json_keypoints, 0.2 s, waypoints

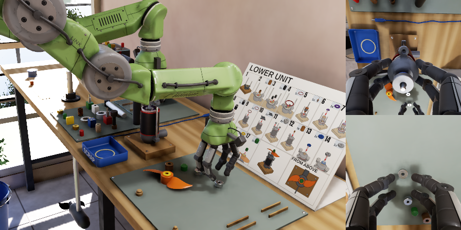R 611 -250 42, 0 0 -100, -100 0 0, 30, tips 18 -23 147, 18 23 146, -18 23 146, -18 -23 147. L 569 33 165, 0 0 -100, 100 0 0, 42, tips 18 29 146, 18 -29 147, -18 -30 147, -18 30 147. Base. Camera 20 -906 555, 52 77 -38, 84 -55 4
{"right": {"points": [610.8, -250.8, 161.8, 635.7, -250.2, 41.8, 585.9, -250.2, 41.8], "thumb": [18.4, -22.8, 146.6], "index": [18.4, 23.0, 146.5], "middle": [-18.4, 22.8, 146.5], "ring": [-18.4, -22.8, 146.6]}, "left": {"points": [568.9, 33.2, 284.9, 600.4, 33.2, 165.0, 538.0, 33.1, 164.9], "thumb": [18.5, 29.0, 146.3], "index": [18.4, -29.4, 146.7], "middle": [-18.4, -30.4, 146.6], "ring": [-18.4, 30.0, 146.7]}, "base": [0.0, 0.0, 0.000]}

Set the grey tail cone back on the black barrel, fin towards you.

{"right": {"points": [610.7, -250.8, 161.8, 635.9, -250.3, 41.8, 585.6, -250.3, 41.8], "thumb": [18.4, -23.0, 146.7], "index": [18.4, 23.4, 146.6], "middle": [-18.4, 23.1, 146.6], "ring": [-18.4, -23.1, 146.7]}, "left": {"points": [568.7, 33.3, 275.2, 593.0, 33.3, 155.3, 545.4, 33.2, 155.1], "thumb": [18.6, 20.5, 144.5], "index": [20.4, -16.4, 143.7], "middle": [-16.4, -16.4, 143.6], "ring": [-16.4, 16.0, 143.7]}, "base": [0.0, -0.2, 0.000]}
